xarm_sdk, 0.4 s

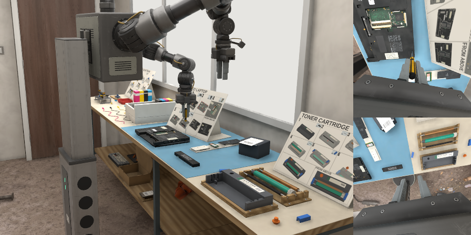R 449 -291 1242, 0 0 -100, -1 -100 0, 30. L 556 199 956, 1 0 -100, 94 -35 0, 14. Base. Camera -498 -1609 1457, 47 85 -24, 88 -48 0
right.set_servo_cartesian([449.3, -290.6, 1241.5, 179.9, 0.0, -0.3])
right.set_gripper_position(231)
left.set_servo_cartesian([556.1, 199.0, 956.3, 179.7, -0.1, 69.7])
left.set_gripper_position(105)
base.move(0.0, 0.0, 0.0)

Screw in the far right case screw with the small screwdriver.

right.set_servo_cartesian([449.2, -290.6, 1241.5, 180.0, -0.1, -0.3])
left.set_servo_cartesian([558.9, 199.0, 956.0, 179.8, 0.0, 124.9])
left.set_gripper_position(0)
